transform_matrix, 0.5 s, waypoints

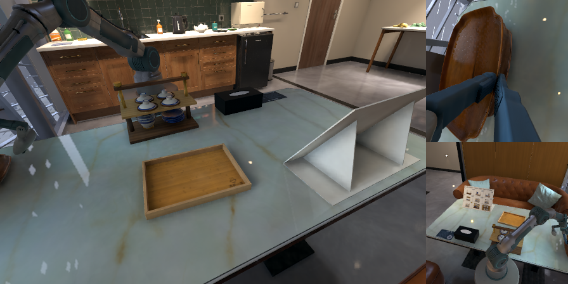R 235 -683 824, -42 -29 -86, 36 82 -45, 4. Base. Camera 1059 -513 1187, -60 57 -56, 71 71 -3
matrix: -0.835 0.361 -0.416 0.235 0.497 0.819 -0.286 -0.683 0.237 -0.445 -0.863 0.824; gripper: 0.004
base: 0.000 0.000 0.000

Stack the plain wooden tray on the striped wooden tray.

matrix: -0.826 0.390 -0.407 0.230 0.511 0.823 -0.247 -0.684 0.239 -0.412 -0.879 0.786; gripper: 0.000
